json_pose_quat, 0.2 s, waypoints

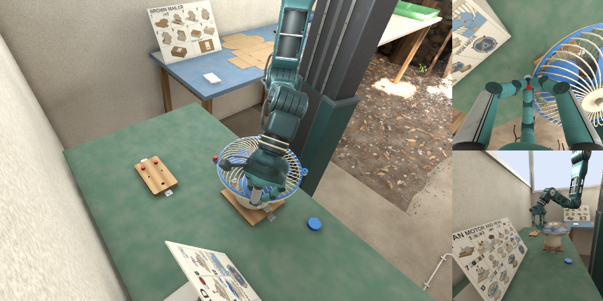R 291 297 969, 0 0 -100, -76 -65 0, 7, tips 0 -10 151, 11 7 151, -11 6 151. Base. Camera 531 593 1479, -31 -65 -69, -92 39 5
{"arm": {"position": [0.291, 0.297, 0.969], "rotation": [0.002, -0.908, 0.419, 0.000], "gripper": 0.007, "thumb": [0.000, -0.010, 0.151], "index": [0.011, 0.007, 0.151], "middle": [-0.011, 0.006, 0.151]}, "base": [0.000, 0.000, 0.000]}

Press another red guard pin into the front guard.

{"arm": {"position": [0.289, 0.295, 0.954], "rotation": [0.000, -0.908, 0.419, 0.000], "gripper": 0.044, "thumb": [0.000, 0.022, 0.126], "index": [-0.030, -0.017, 0.107], "middle": [0.029, -0.017, 0.109]}}
